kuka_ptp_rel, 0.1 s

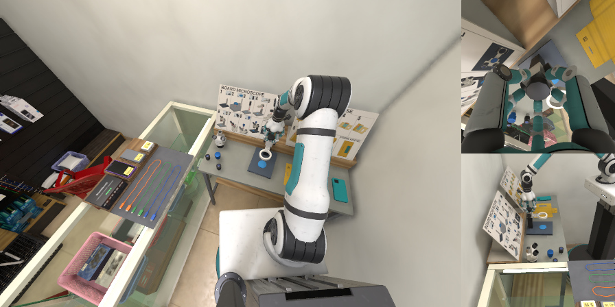R joints 11 41 93 0 47 -164, 632 -107 198, 0 0 -100, -89 45 0, 51, tips 0 -34 147, 32 -10 147, 20 27 147, -20 27 146, -32 -10 147. Torso joints 842. Base. Camera 15 182 927, 57 -3 -82, -5 -100 0

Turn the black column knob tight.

GRIP(51.0)
SET_index({index_x -1.6, index_y -0.2, index_z 0.8})
SET_middle({middle_x -1.0, middle_y -0.8, middle_z 0.0})
